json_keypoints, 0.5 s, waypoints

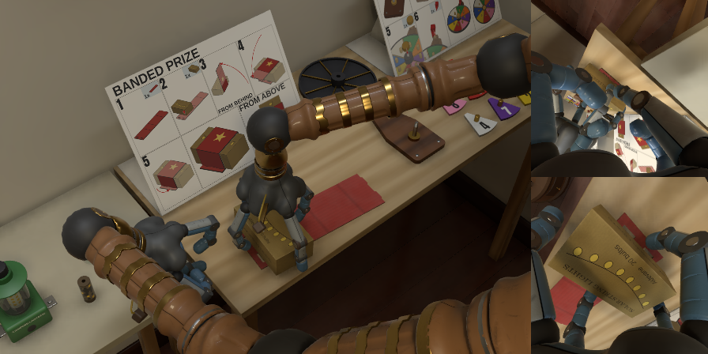R 699 -2 40, 0 0 -100, 96 -28 0, 184, tips 0 -106 177, 62 0 179, -1 98 179, -64 0 180. L 726 177 85, -18 -59 -79, 23 75 -62, 15, tips 0 0 179, 34 0 132, 0 -35 132, -34 0 132. Camera 136 650 1157, 44 -50 -74, -76 -65 -2
{"right": {"points": [698.7, -1.9, 160.1, 600.5, 26.0, 40.0, 796.9, -31.0, 40.2], "thumb": [0.0, -106.1, 177.3], "index": [62.3, 0.1, 179.5], "middle": [-0.5, 98.0, 178.8], "ring": [-63.7, -0.4, 179.6]}, "left": {"points": [748.1, 247.4, 179.6, 730.2, 190.0, 74.3, 722.2, 163.5, 96.0], "thumb": [0.0, 0.2, 178.6], "index": [34.1, -0.2, 132.2], "middle": [0.2, -34.5, 132.4], "ring": [-34.3, -0.1, 131.9]}}

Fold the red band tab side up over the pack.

{"right": {"points": [694.9, -9.3, 186.7, 599.2, 18.0, 66.5, 790.8, -37.6, 66.8], "thumb": [0.0, -101.7, 178.8], "index": [62.0, 0.1, 178.7], "middle": [-0.5, 97.2, 178.6], "ring": [-62.2, -0.4, 178.8]}, "left": {"points": [748.3, 247.7, 179.4, 730.4, 190.3, 74.0, 722.4, 163.7, 95.7], "thumb": [0.0, -0.3, 178.1], "index": [34.2, -0.2, 132.1], "middle": [0.2, -34.6, 133.1], "ring": [-34.4, -0.1, 131.8]}}
